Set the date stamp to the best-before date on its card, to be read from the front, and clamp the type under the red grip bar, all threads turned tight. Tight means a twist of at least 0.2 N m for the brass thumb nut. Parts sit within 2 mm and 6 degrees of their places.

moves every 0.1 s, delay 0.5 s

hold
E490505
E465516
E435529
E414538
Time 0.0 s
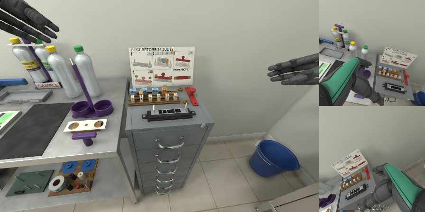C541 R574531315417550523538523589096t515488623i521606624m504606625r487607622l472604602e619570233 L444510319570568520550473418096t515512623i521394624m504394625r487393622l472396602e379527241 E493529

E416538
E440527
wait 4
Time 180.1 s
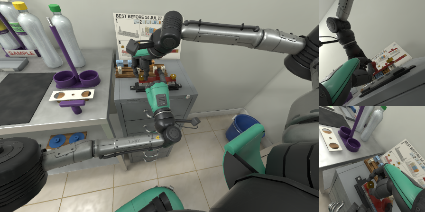C549 R488573348500600500433500574006t506531625i523560626m506545570r490541563l479541556e589519313 L503580344476545586514589457000t532422594i529390622m506460564r490463559l478462555e441562260 E469540

Ri500504499
Rt494497499i505502499
Rt488502500i511498500 Li497524504
Rt484506499i514494500
Rt488508500i511492500
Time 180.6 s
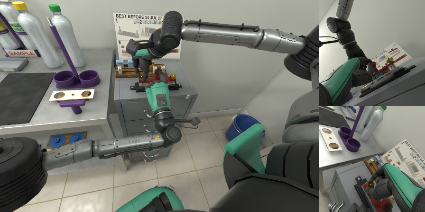C549 R488573348500600500433500574010t516529625i515564626m506545570r490541563l479541556e589519312 L503580344476545586514589458000t532422594i529390622m506460564r490463559l478462555e441562260 E469540

Rt497509500i504491499
Rt506512500i496489498
Rt511514498i492487496
Rt513509499i494491497 Li498525505
Ri495492497
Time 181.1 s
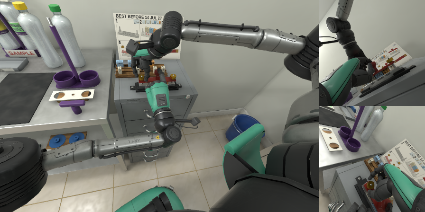C549 R488573348500600500433500574013t505527625i526565626m506545570r490541563l479541556e589519313 L503580344476545586514589457000t532422594i529390621m506460564r490463559l478462555e441562260 E469540

Rt512509498
Rt512511497i495492496
Rt512512497i494491496
Rt513512496i494491495
Rt512514495i495489495
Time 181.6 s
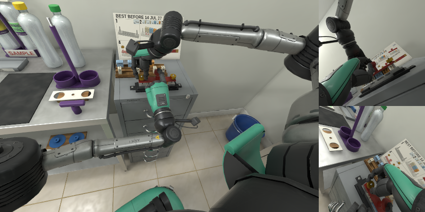C549 R488573348500600500433500574001t502534625i527556625m506545570r490541563l479541556e589519313 L503580344476545586514589457000t532422594i529390621m506460564r490463559l478462555e441562260 E469540

Ri496488496
Rt507515495
Rt501499500i497501500
Rt500496500i499504500 Li497525506
Rt499494500i499505500
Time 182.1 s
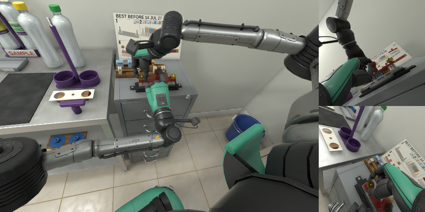C549 R488573348500600500433500574008t511530625i521561625m506545570r490541563l479541556e589519313 L503580344476545586514589457000t532422594i529390621m506460564r490463559l478462555e441562260 E469540

Rt496496500i502503500
Rt489499500i508500500
Rt485505500i513496500 Li498524505
Rt485508500i513493500
Rt493509499i507492499
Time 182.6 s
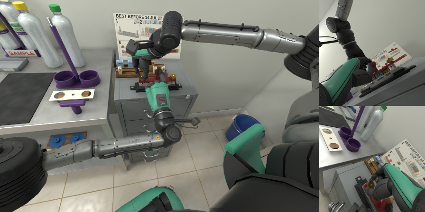C549 R488573348500600500433500574011t517528625i515564626m506545570r490541563l479541556e589519313 L503580344476545586514589457000t532422594i529390621m506460564r490463559l478462555e441562260 E469540

Rt503511499i499490498
Rt510513498i493487496
Rt512513498i493487496
Rt513509499i495492497
Ri495492497
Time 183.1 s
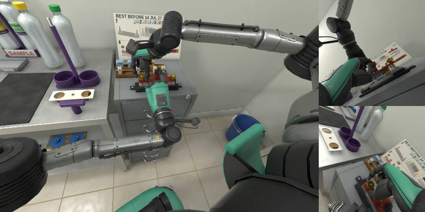C549 R488573348500600500433500574010t502528625i528563626m506545570r490541563l479541556e589519313 L503580344476545586514589457000t532422594i529390622m506460564r490463559l478462555e441562260 E469540

Rt513510498i494492496
Rt512511497i494492496 Li497524504
Rt512512496i494491495
Rt511513496i495490496
Rt510514495i496489496
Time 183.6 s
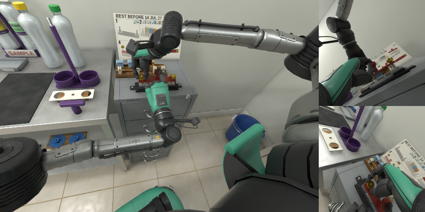C549 R488573348500600500433500574001t502534625i527556625m506545570r490541563l479541556e589519313 L503580344476545586514589457000t532422594i529390622m506460564r490463559l478462555e441562260 E469540

hold
Ri499487496 Li497525505
Rt499497500i498503500
Rt498494500i498506500
Rt497494500i500505500
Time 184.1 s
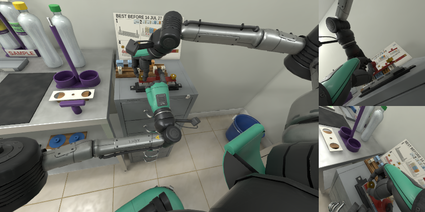C549 R488573348500600500433500574008t512530625i520561625m506545570r490541563l479541556e589519313 L503580344476545586514589457000t532422594i529390621m506460564r490463559l478462555e441562260 E469540

Rt492497500i506502500
Rt487502500i512498500
Rt484507500i514494500
Rt489508500i509493500
Rt499510500i502491499
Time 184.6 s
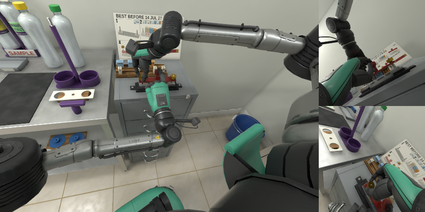C549 R488573348500600500433500574011t518528625i515565626m506545570r490541563l479541556e589519313 L503580344476545586514589457000t532422594i529390621m506460564r490463559l478462555e441562260 E469540

Rt508512499i495488497 Li498525506
Rt511514498i492486496
Rt512509499i494491497
Rt513509499
Rt513509498i495492496 Li498525505
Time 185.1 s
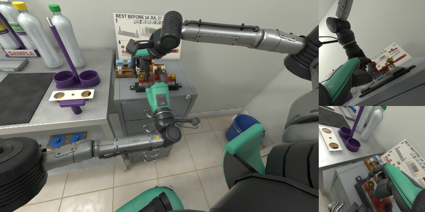C549 R488573348500600500433500574008t500530625i530562626m506545570r490541563l479541556e589519313 L503580344476545586514589457000t532422594i528390621m506460564r490463559l478462555e441562260 E469540

Rt513511497
Rt513512496i494491495
Rt512513496i494490495
Rt512514495
Ri497487496
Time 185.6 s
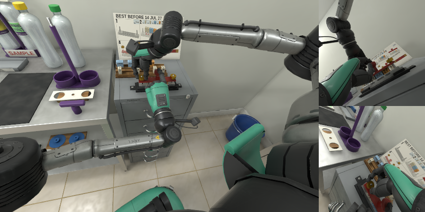C549 R488573348500600500433500574003t503533625i526557626m506545570r490541563l479541556e589519313 L503580344476545586514589457000t532422594i529390622m506460564r490463559l478462555e441562260 E469540

Rt508515495
Rt503499500i498501500
Rt502496500i499504500
Rt501495500 Li497525504
Rt496497500i503502500
